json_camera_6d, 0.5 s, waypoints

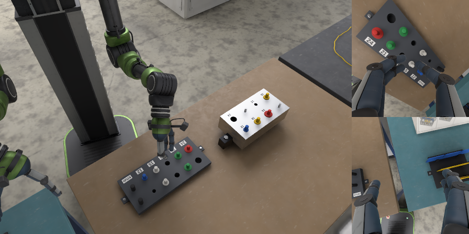R -395 230 702, 20 91 36, -89 32 -33, 126, tips 0 -75 146, 12 74 147, -12 74 147. L -31 117 896, 12 77 62, -22 63 -74, 19, tips 0 19 145, 12 -17 147, -12 -18 146. Base. Camera 896, 0 -62 -79
{"right": {"position": [-0.395, 0.230, 0.702], "rotation": [0.417, 0.252, -0.873, -0.887, 0.322, -0.331], "gripper": 0.126, "thumb": [0.000, -0.075, 0.146], "index": [0.012, 0.074, 0.147], "middle": [-0.012, 0.074, 0.147]}, "left": {"position": [-0.031, 0.117, 0.896], "rotation": [0.969, 0.045, -0.245, -0.217, 0.634, -0.742], "gripper": 0.019, "thumb": [0.000, 0.019, 0.145], "index": [0.012, -0.017, 0.147], "middle": [-0.012, -0.018, 0.146]}, "base": [0.000, 0.000, 0.000]}

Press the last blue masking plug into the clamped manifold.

{"right": {"position": [-0.394, 0.230, 0.702], "rotation": [0.418, 0.252, -0.873, -0.887, 0.323, -0.331], "gripper": 0.126, "thumb": [0.000, -0.075, 0.146], "index": [0.012, 0.074, 0.147], "middle": [-0.012, 0.074, 0.147]}, "left": {"position": [-0.113, 0.186, 0.897], "rotation": [0.967, 0.194, -0.165, -0.254, 0.757, -0.602], "gripper": 0.020, "thumb": [0.000, 0.019, 0.145], "index": [0.012, -0.017, 0.147], "middle": [-0.012, -0.018, 0.146]}, "base": [0.000, 0.000, 0.000]}
